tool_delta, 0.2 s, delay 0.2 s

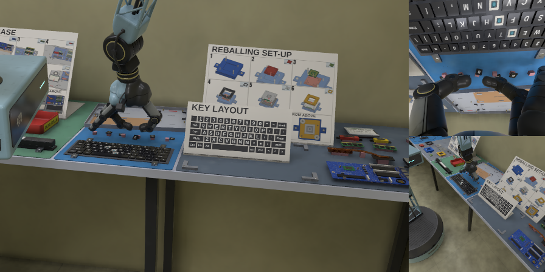R -177 466 1258, 8 95 29, -98 2 22, 21, tips 0 -23 157, 30 125 157, 0 21 160, -30 125 157. Camera 501, 2 35 94, 100 -6 0

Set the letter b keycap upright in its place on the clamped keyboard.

R501500500500496506501t500500500i500500500m500500500r500500500
